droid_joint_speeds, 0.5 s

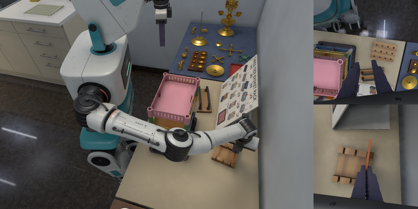R joints 80 22 -99 50 -80 62 -40, 632 -165 78, 12 22 -97, 90 -43 1, 3. L joints 126 55 -80 121 130 -111 75, 289 220 442, 0 0 -100, 0 100 0, 30. Torso joints 380. Base. Camera 316 -692 969, -6 68 -73, 100 3 -5

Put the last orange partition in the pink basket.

[0.40, 0.05, 0.04, 0.07, 0.20, 0.44, -0.31, 1.00, 0.01, -0.01, 0.00, -0.01, 0.01, -0.01, 0.00, 0.77, -0.005, 0.000, 0.000, 0.000]
